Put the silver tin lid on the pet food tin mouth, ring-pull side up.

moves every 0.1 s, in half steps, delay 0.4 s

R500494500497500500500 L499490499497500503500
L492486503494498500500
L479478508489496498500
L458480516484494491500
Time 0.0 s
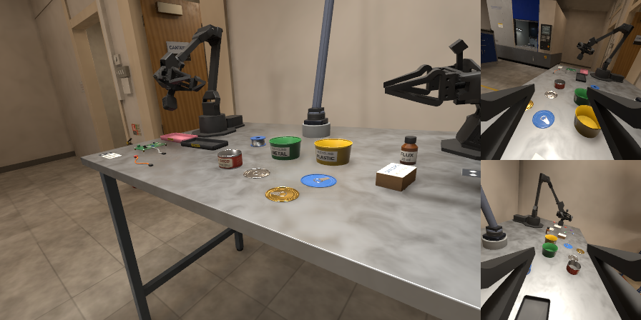C517 R462493462573508433438468429066 L565508363410509542541490591066

L439484522480492484500
L423506527479492475500
L416532529482494467500
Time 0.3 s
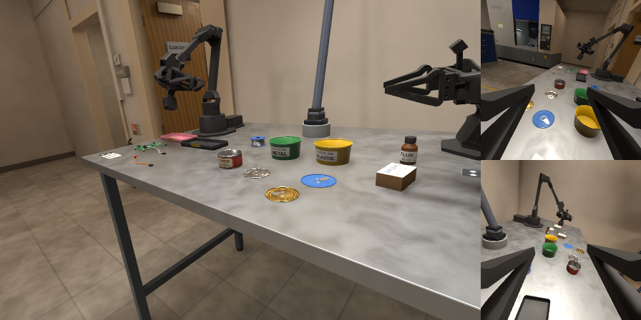C517 R462493462573508433438468429066 L564509363410509542541490591066

L412544530483494465500
L409544530483492465500
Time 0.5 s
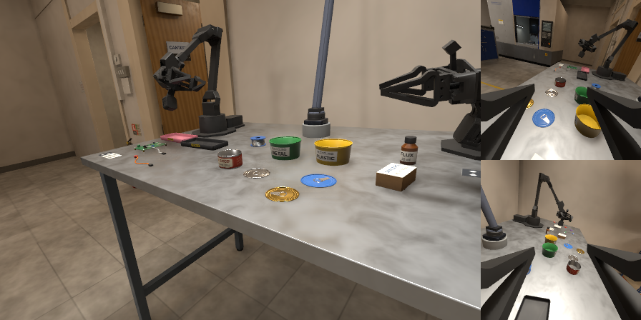C517 R462493462573508433438468429066 L562509364410513541540490591066

L408542532483492465500
L408534532482492467500
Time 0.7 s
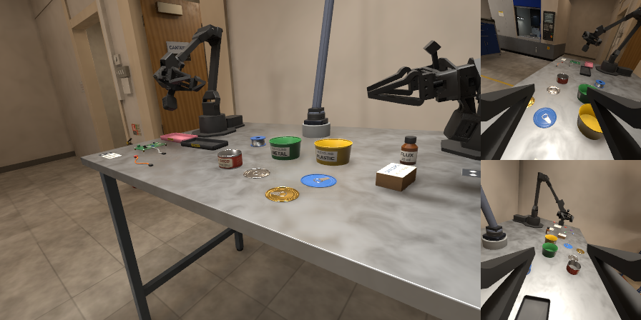C517 R462493462573508433438468429066 L557511366410522538537491592066

L409532533480494468500
L412534533479494470500
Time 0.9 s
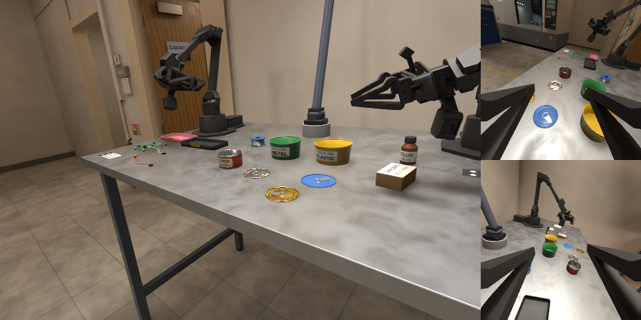C517 R462493462573508433438468429066 L551514368412532536535491593066

L412538533479494470500
L409538533479496470500
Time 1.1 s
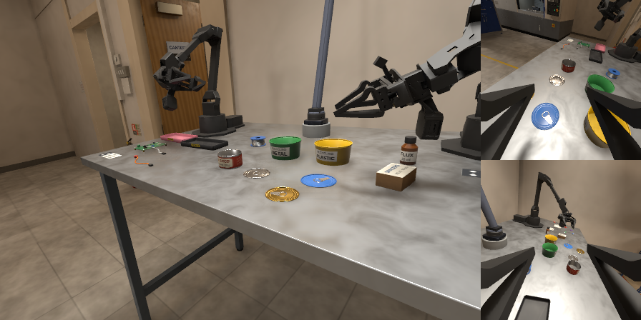C517 R462493462573508433438468429066 L544519371416543532532491594066

L406538530481496471500
L409540530481498471500
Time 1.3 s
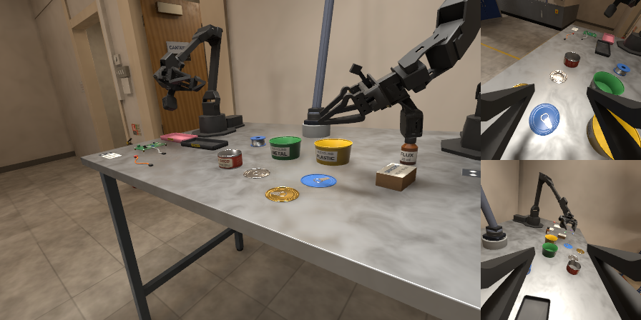C517 R462493462573508433438468429066 L538522373420552529529492595066

L417540527481500474500
L430538522482500478500
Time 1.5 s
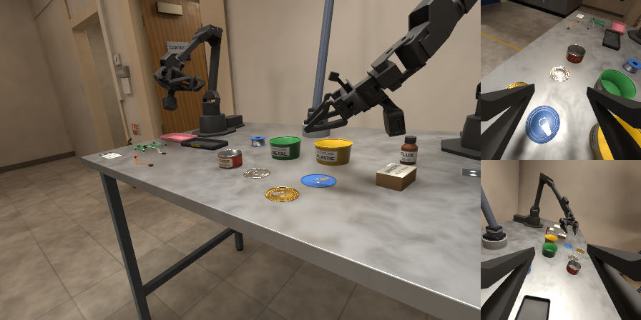C517 R462493462573508433438468429066 L531526376425561524526493596066

L445528518485502486500
L461514510490502493500
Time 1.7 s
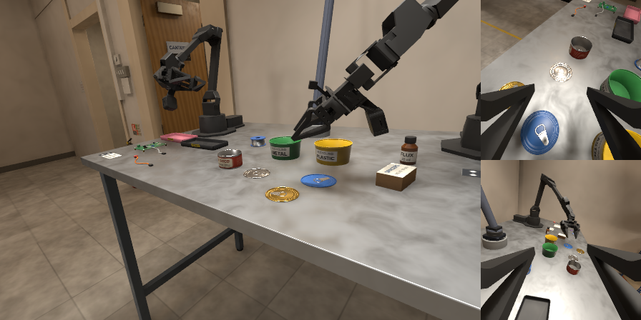C517 R462493462573508433438468429066 L525530378431569521523494597066

L472502507
L479492502
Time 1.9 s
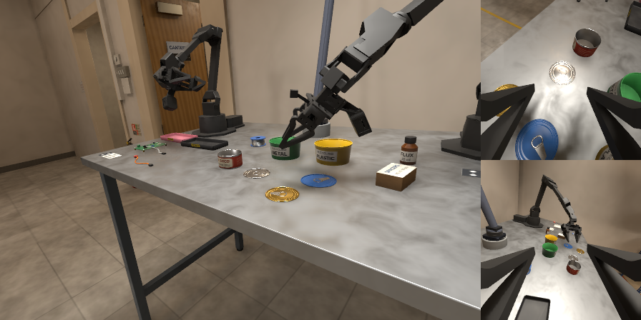C517 R462493462573508433438468429066 L519534381437576517521496598066

hold
hold
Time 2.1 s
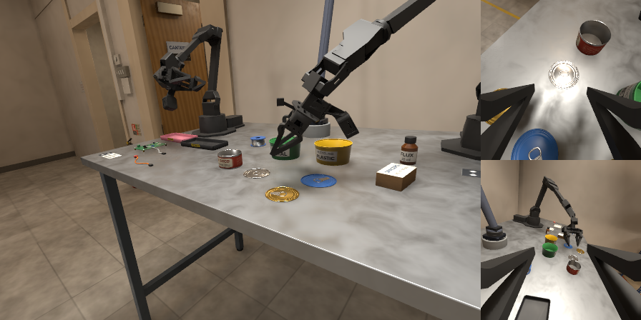C517 R462493462573508433438468429066 L515537382441579514521498598066

L489486500
hold
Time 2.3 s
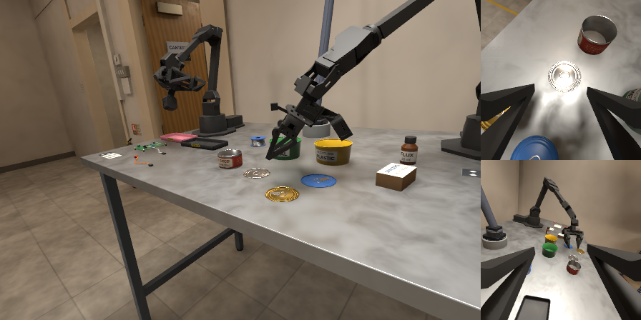C517 R462493462573508433438468429066 L513540383443581512521500598066

hold
L493498504
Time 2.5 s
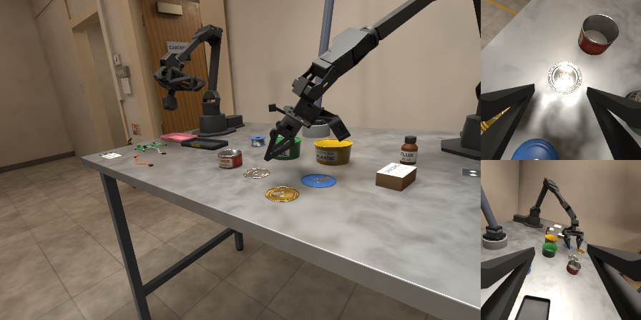C517 R462493462573508433438468429066 L512540383443582512521500598066

L493520510499500501500
L486534512
L476536514499500504500
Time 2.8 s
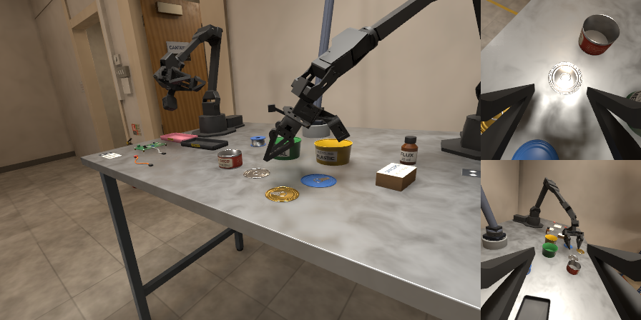C517 R462493462573508433438468429066 L512540383443582512522500598066

L472526512
L472508510500500506500
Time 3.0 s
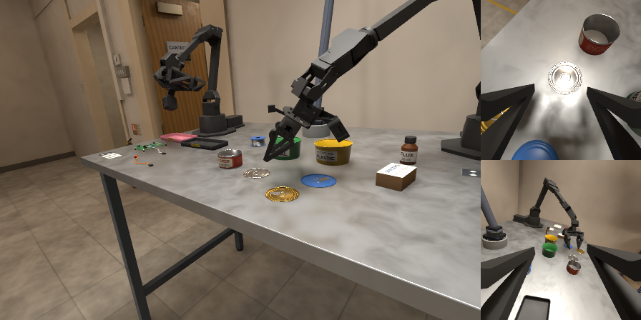C517 R462493462573508433438468429066 L512541383443582512522500598066

L475496507
L479490505
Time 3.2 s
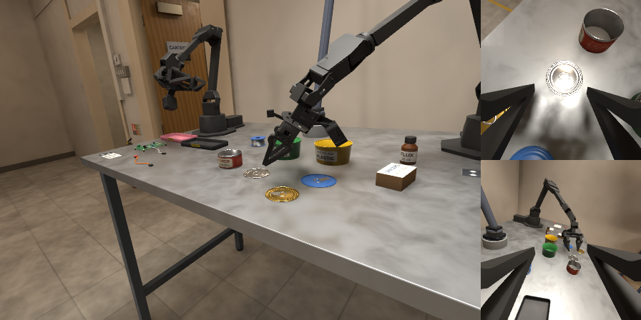C517 R462493462573508433438468429066 L511545384444582512522501598066

L480488504
hold
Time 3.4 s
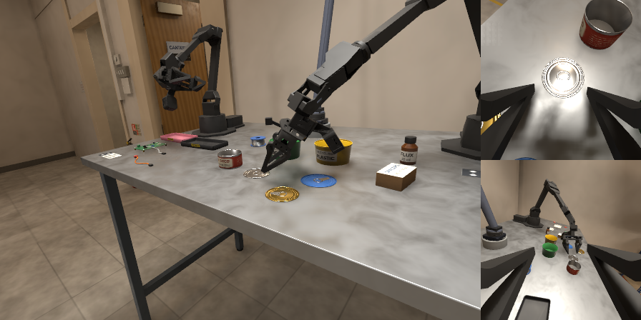C517 R462493462573508433438468429066 L510548385444582512522501598066

hold
hold
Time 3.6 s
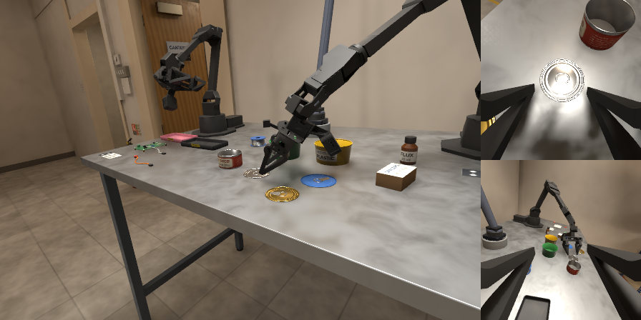C517 R462493462573508433438468429066 L509549385444582512522500598066

hold
L486488501
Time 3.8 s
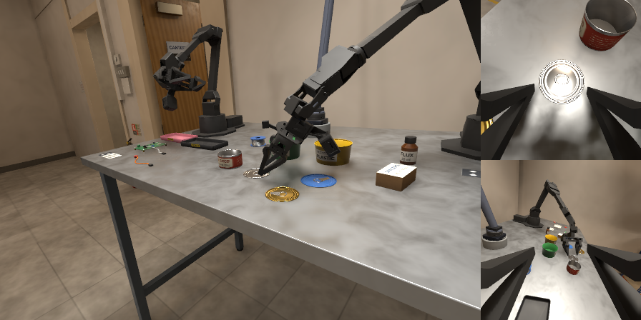C517 R462493462573508433438468429066 L508549385444582512522500598066

L483492503502500504500
L479492505
L478488506
L478486506
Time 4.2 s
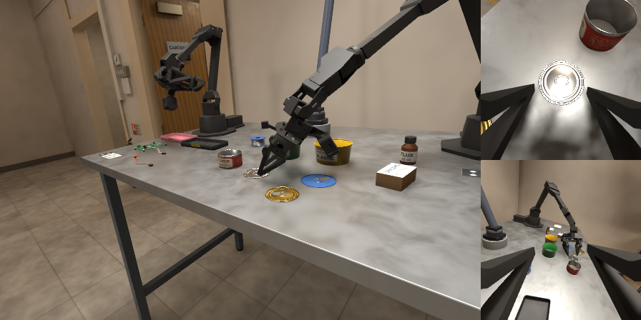C517 R462493462573508433438468429066 L508550386444582512522500598066

L478486506
L476486505
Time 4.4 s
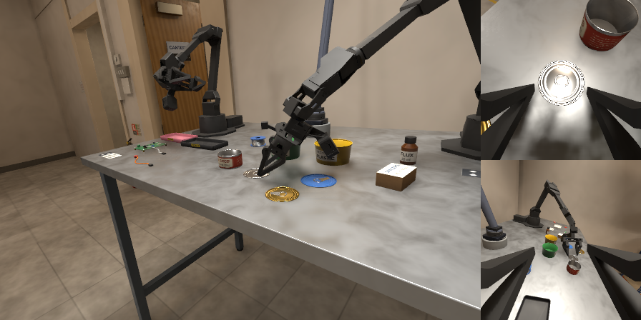C517 R462493462573508433438468429066 L508550386444582512522500598066

L476486505
L477486504499500504500
